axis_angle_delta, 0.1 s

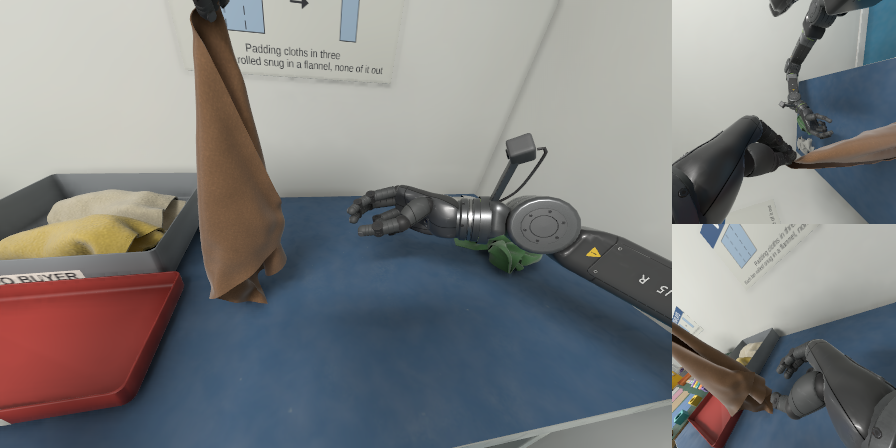R 577 -118 936, -9 95 -31, 100 9 0, 28, tips 15 25 124, 24 69 125, 6 68 126, -10 40 66, -21 39 60. L 567 49 1174, 56 -36 -75, 53 85 0, 0, tips 15 -48 124, 25 -48 125, 6 -51 127, -10 -43 56, -22 -42 51. Base. Head -10 12. Camera 285 -17 1131, 82 -17 -55, -16 -98 6

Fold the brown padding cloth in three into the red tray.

right position: 0.0 0.6 0.1; rotation: 0.49 0.00 0.87 1.1; gripper: 2.9; thumb: 0.0 -0.1 0.0; index: 0.0 0.0 0.0; middle: 0.0 0.0 0.0; ring: 0.0 0.0 0.0; little: 0.0 0.0 0.0
left position: 0.0 -0.1 0.1; rotation: -0.07 -0.12 -0.99 8.5; thumb: 0.5 -3.5 -1.9; index: -0.8 1.8 -0.9; middle: -0.2 1.9 -1.2; ring: 0.0 0.0 0.0; little: 0.0 0.0 0.0
base: 0.0 0.0 0.0
